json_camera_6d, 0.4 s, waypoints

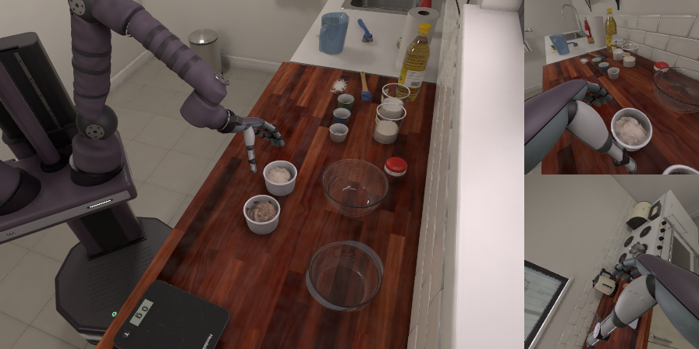R -557 9 641, 100 -1 1, 1 84 -54, 114, tips 15 -24 137, 21 109 141, 4 109 141, -13 110 136, -28 111 118. L 14 -55 1048, 45 79 42, -58 61 -54, 114, tips 15 24 137, 21 -109 141, 4 -109 140, -13 -110 136, -28 -111 118. Camera 837, -5 -68 -73
{"right": {"position": [-0.557, 0.009, 0.641], "rotation": [0.002, -0.543, -0.840, 0.008, 0.840, -0.542], "gripper": 0.114, "thumb": [0.015, -0.024, 0.137], "index": [0.021, 0.109, 0.141], "middle": [0.004, 0.109, 0.141], "ring": [-0.013, 0.110, 0.136], "little": [-0.028, 0.111, 0.118]}, "left": {"position": [0.014, -0.055, 1.048], "rotation": [0.682, -0.002, -0.732, -0.578, 0.611, -0.541], "gripper": 0.114, "thumb": [0.015, 0.024, 0.137], "index": [0.021, -0.109, 0.141], "middle": [0.004, -0.109, 0.140], "ring": [-0.013, -0.110, 0.136], "little": [-0.028, -0.111, 0.118]}}

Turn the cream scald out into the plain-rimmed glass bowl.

{"right": {"position": [-0.556, 0.009, 0.641], "rotation": [0.002, -0.543, -0.840, 0.008, 0.840, -0.542], "gripper": 0.114, "thumb": [0.015, -0.024, 0.137], "index": [0.021, 0.109, 0.141], "middle": [0.004, 0.109, 0.141], "ring": [-0.013, 0.110, 0.136], "little": [-0.028, 0.111, 0.118]}, "left": {"position": [0.051, 0.002, 1.077], "rotation": [0.676, -0.002, -0.737, -0.578, 0.618, -0.532], "gripper": 0.114, "thumb": [0.015, 0.022, 0.138], "index": [0.021, -0.108, 0.141], "middle": [0.004, -0.108, 0.140], "ring": [-0.013, -0.107, 0.136], "little": [-0.028, -0.109, 0.119]}}
